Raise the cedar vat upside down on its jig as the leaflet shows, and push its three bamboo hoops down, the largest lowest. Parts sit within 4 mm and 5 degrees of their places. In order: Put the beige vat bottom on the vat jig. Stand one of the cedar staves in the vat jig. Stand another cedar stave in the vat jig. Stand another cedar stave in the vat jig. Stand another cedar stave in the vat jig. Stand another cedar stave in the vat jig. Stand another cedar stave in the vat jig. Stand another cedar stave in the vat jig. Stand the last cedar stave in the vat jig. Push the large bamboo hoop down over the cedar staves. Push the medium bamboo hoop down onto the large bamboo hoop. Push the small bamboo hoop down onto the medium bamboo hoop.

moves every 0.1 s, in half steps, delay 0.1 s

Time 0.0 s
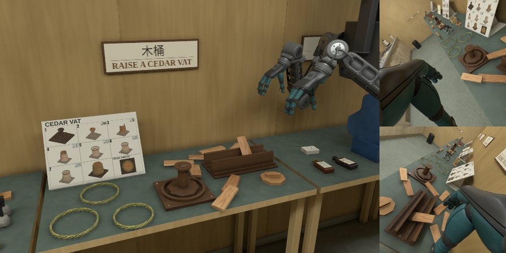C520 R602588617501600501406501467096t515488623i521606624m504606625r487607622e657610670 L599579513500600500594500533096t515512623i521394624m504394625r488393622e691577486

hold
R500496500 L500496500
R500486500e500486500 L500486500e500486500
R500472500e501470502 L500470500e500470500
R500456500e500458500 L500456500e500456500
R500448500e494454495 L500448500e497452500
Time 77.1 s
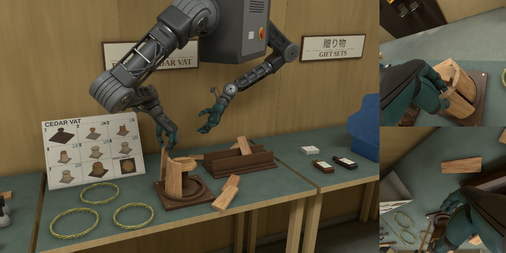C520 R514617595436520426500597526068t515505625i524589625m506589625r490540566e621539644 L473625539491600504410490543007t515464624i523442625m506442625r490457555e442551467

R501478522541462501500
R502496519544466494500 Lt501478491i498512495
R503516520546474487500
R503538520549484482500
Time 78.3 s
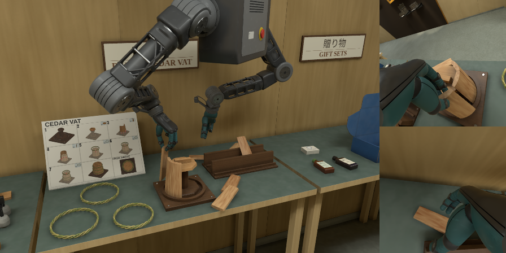C520 R519646609487596477509524597068t515505625i524589625m506589625r490540566e607565622 L473625539491600504410490543007t514464624i523442625m506442625r490457555e442551467

R503566510549494475500e440548458
R502554509540496479500e448536469
R501538504527496486500
R501520502515498493500
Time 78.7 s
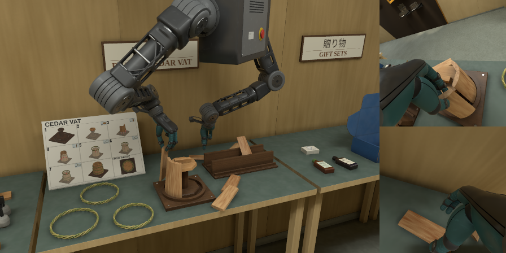C520 R519656612499600499507501600068t515505625i524589625m506589625r490540566e597573615 L473625539491600504410490543007t514464624i523442625m506442625r490457555e442551467

hold
R500502500
hold
hold
R498514501502500499500 L506502498
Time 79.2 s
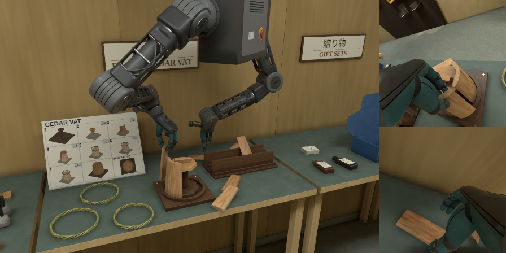C520 R520657612500600502507498600068t515505625i524589625m506589625r490540566e596573614 L473625539491600504410490543007t514464624i523442625m506442625r490457555e442551467

R498530501500500497500 L510504497499502498500
R497550500500500497500 L516506495498502497500
R497556502 L518506494499502496500
R498550501 L515510493499502496500
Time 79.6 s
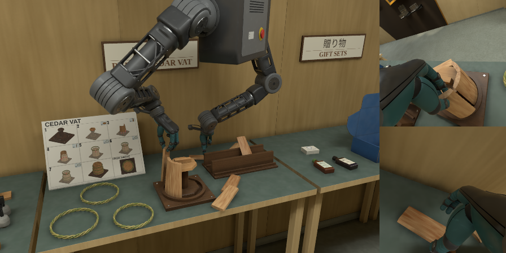C520 R519664612501600503507497600068t515505625i524589625m506589625r490540566e592575612 L475626538493600503411492544007t514464624i523442625m506442625r490457555e443552468

R500536500 L511510494
R500518500500500500500 L507510500499500498500
hold
R500500500 L500504500
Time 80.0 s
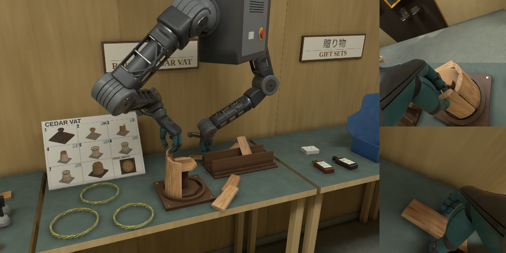C520 R519670612501600503507497600068t515505625i524589625m506589625r490540566e590576611 L478628537494600502411494545007t514464624i523442625m506442625r490457555e443553468

hold
hold
hold
L500502500
L501506502
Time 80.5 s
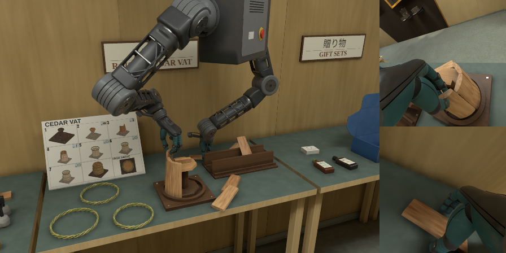C520 R519670612501600503507497600068t515505625i524589625m506589625r490540566e590576611 L477629537494600503411494545007t514464624i523442625m506442625r490457555e444553468

L501508502
L503510500
L502510499
L502510499501498502500
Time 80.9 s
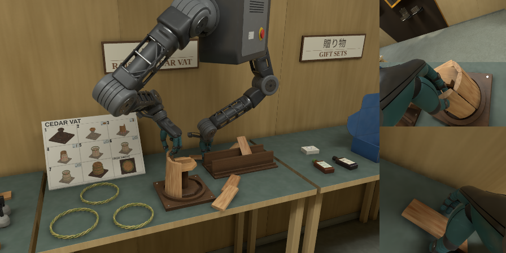C520 R519670612501600503507497600068t515505625i524589625m506589625r490540566e590576611 L478631537494600503411494545007t514464624i523442625m506442625r490457555e444554468

R500502500 L502510499
R500506500 L502510499500500503500
R500508500 L502510499
R500508500 L502510499501500502500
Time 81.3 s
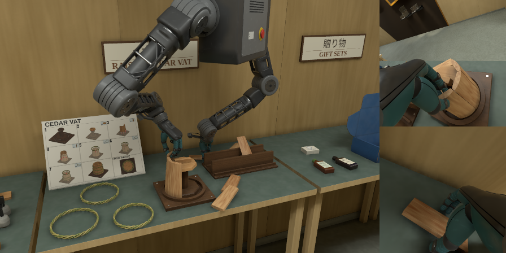C520 R519671612502600503507497600069t515505625i524589625m506589625r490540566e589576610 L478633537493600503411492544007t514464624i523442625m506442625r490457555e445554468

R499510498 L502508499501500502500
R500500500 L500496500500500500500
Rt502500500 L498492501
R502500499
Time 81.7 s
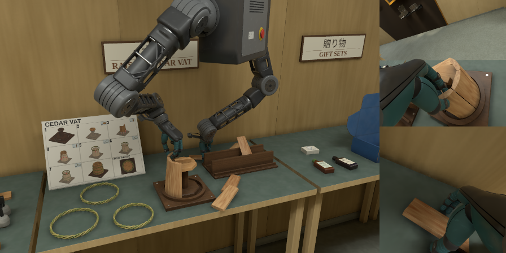C520 R519671612501600502507498600069t515505624i524589625m506589625r490540566e590576611 L478633537493600503411492544007t514464624i523442625m506442625r490457555e445554468

hold
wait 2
L500502500
L500506500
L502508499
